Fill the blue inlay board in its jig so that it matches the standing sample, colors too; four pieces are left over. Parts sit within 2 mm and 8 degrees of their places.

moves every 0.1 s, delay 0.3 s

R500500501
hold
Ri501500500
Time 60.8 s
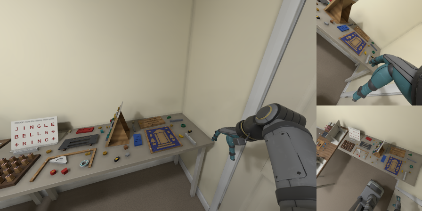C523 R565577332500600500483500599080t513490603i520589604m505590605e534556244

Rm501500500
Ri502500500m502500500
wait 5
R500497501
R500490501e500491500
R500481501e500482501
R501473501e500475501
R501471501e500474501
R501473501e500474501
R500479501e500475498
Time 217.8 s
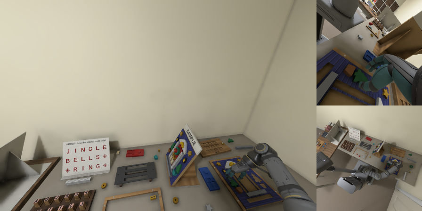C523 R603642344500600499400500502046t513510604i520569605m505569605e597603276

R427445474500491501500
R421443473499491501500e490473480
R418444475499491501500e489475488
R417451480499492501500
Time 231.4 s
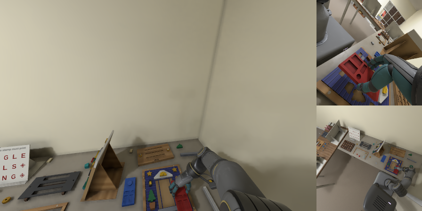C523 R521638328498600496401497483053t514508604i520573605m505573605e536553270

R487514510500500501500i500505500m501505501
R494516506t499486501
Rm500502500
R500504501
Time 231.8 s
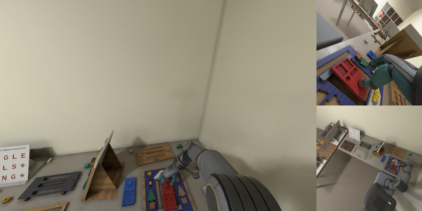C523 R511640334496600495402495483041t513515605i520568606m505568605e535554278

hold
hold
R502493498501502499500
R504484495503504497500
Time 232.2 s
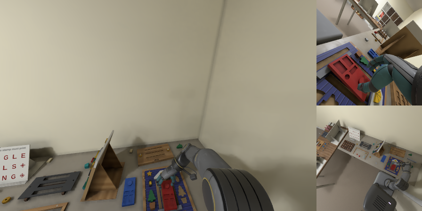C523 R511642335495600495402495483049t513509604i520570605m505570605e535555280

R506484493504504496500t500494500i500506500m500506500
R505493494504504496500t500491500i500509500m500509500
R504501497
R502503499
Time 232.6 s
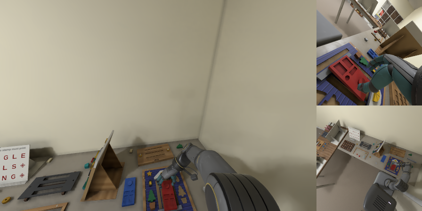C523 R512638334498600498401498487051t513508604i520571605m505571605e535554274

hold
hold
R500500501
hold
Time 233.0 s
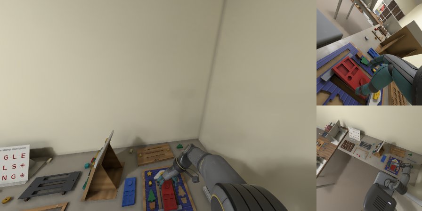C523 R513639333500600500401500489066t513500604i520579605m505579605e535553272

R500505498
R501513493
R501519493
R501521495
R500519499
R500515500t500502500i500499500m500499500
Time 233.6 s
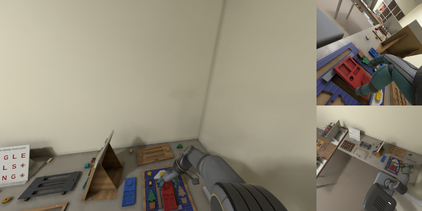C523 R513642331500600500401500489067t513500604i520579605m505579605e535553272

R500510500t500506500i500496500m500495500
R501506500
Rt500506500i500496500m500495500
Rt500505500i500496500m500495500
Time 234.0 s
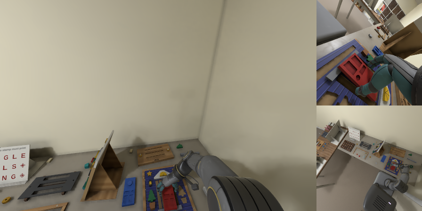C523 R513648331500600499401500489065t513500604i520578605m505578605e535554275

Ri500495500m500499500
Rt500505500i500498500m500498500
Rt501513499i500496500m500495499
Rt501520498i499492500m500491499
Rt501520498i499491500m500490499
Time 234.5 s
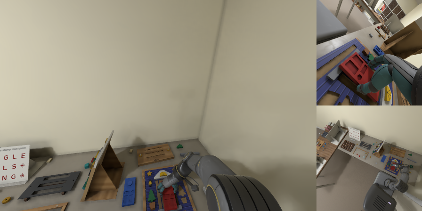C523 R513649331500600500401500489054t513507604i520573605m505573605e535554276

R500499501t501520498i499489500m500488499
R500490501
R500477501t501519498m500489499
R498469505499498501500i500491499m499490498
R495469511497496503500
R494483513495495504500t501519498
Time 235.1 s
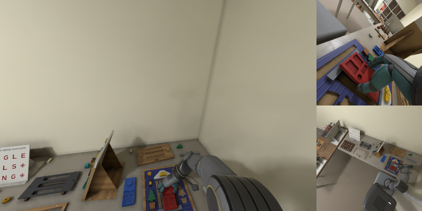C523 R513647331500600500401500489053t513507604i520573606m506573606e535554275

R495501511496496504500t501518498i499492500m500491498
R497516507t500516499i499493500m500492499
R499523504
R500521501
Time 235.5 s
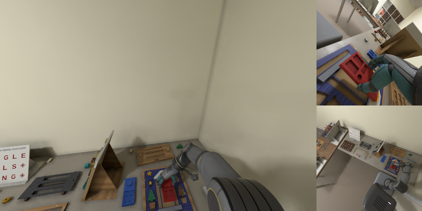C523 R511639334497600495401496484053t513507604i520573605m505572605e535554276

R501515500t501517498i500492500
R501508500t501519498i500491500m500490499
Rt501520498
hold
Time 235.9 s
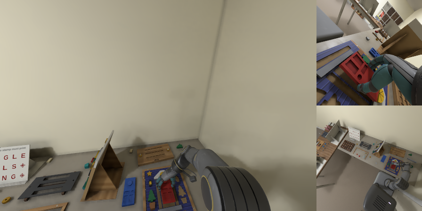C523 R510646335496600495402495483053t513507605i520573605m505573605e534555281

Rt501519498m500490498
hold
hold
R500502499503500501500
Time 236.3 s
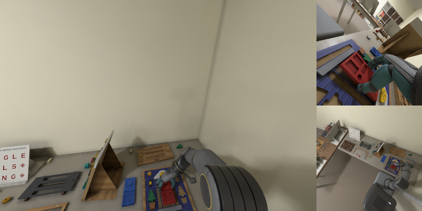C523 R511647335496600495402495483053t513507605i520573605m505573606e534555282

R501504498508500502500
R501505498509501502500
R501505499
R500504500503500501500
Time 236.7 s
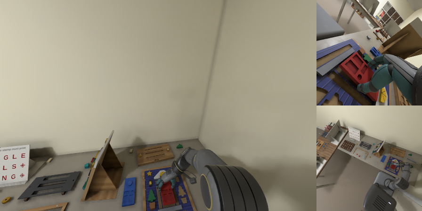C523 R510648335495600498402494483053t513507605i520573605m506573605e535555281

R500503502502500500500
R500502501503500501500
R500502501504500501500
R502501500
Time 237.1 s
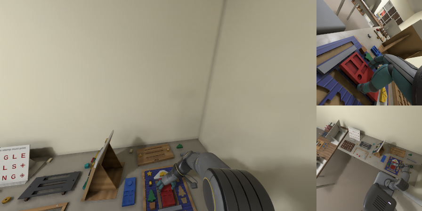C523 R511650335493600505402494483053t513507605i520573605m506573605e535555280

R503501500502500500500
R502501500501500499500
R501501500501500497500
R499502500501500496500
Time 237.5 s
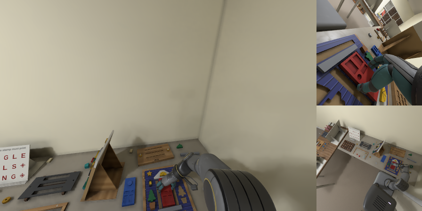C523 R511650335493599508402494483053t513507605i520573605m506573605e535554279

R499502500501500496500
R499502500501500497500
hold
R500500500500500499500
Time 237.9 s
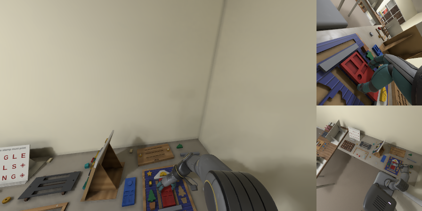C523 R511651335496599510401498483053t513507605i520573605m506573605e535554278

hold
hold
Rt501517498m500491499
Rt500508500i500496500m500496500
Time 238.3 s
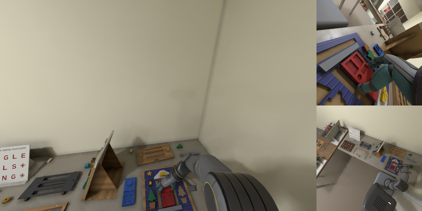C523 R511651334498599510401500483053t513507605i520573605m506573605e535554277

Rt500499500i500501500m500501500
Rt500499500
Rt500499500i500502500m500502500
Rt500498500i500502500m500502500
Rt500497500i500504500m500504500
Rt500495500i500504500
Rt500496500i500502500
Rt500498500
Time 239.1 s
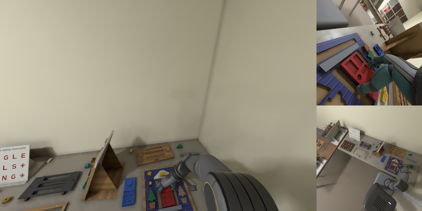C523 R511651334498599510401500483058t513505605i520575605m506575605e535554277

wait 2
R500499501
R500490501
R500477501i500499500m500499500
R504466501500503500500t500506500i500494500m500493500
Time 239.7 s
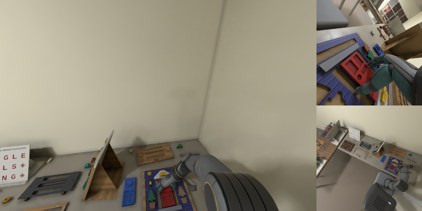C523 R511651334498599510401500483065t513500605i520578605m506578605e535554277

R510463502499507500500t500511500i500488500m500488500
R520471504499514500500t500511500i500488500m500488500
R530484506498520500500t500511500i500488500m500488500
R539495508498527500500t500510500i500495500m500495500
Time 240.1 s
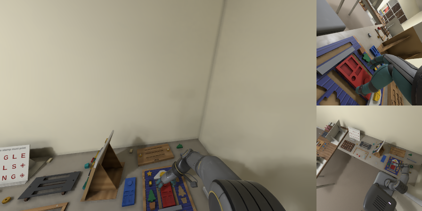C523 R512642335499599510401500486055t513505605i520572605m506572605e535553271

R547499510498533500500t500508500i500495500m500495500
R551500511498536500500t500503500i500497500m500497500
R553500511498537501500i500498500m500498500
R553500512498537501500t500506499i499495499m499495499
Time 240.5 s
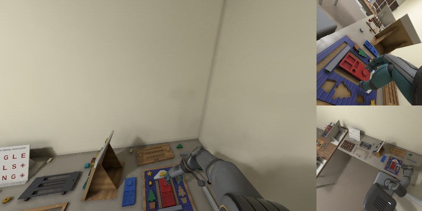C523 R524638337501600508401500515032t513517605i520562605m506562605e536553266

R553499512498537501500t500501500i500499500m500499500
R554499512498537501500t500501500
R554500511498537501500
R554500511498537501500m500501500
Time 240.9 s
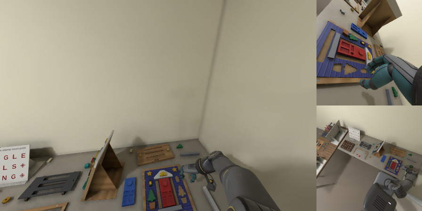C523 R540638340502600505415499552025t513520604i520558605m505558605e537553264

R553500511498537501500
R550502511499535501500
R545506510500532501500
R537512508500525501500
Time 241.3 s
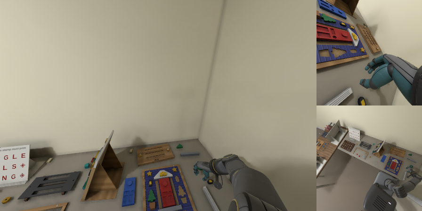C523 R561637345501600501450500587026t513520605i520559605m506559605e538553266

R527518505500519500500
R516517503500511500500
hold
hold
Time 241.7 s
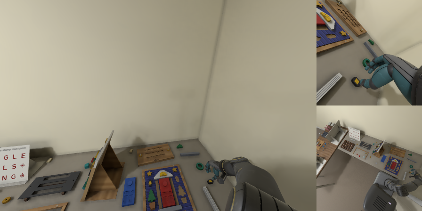C523 R574640347500600500479500598027t513520605i520559605m506559605e539553269

hold
hold
hold
hold
R499500501
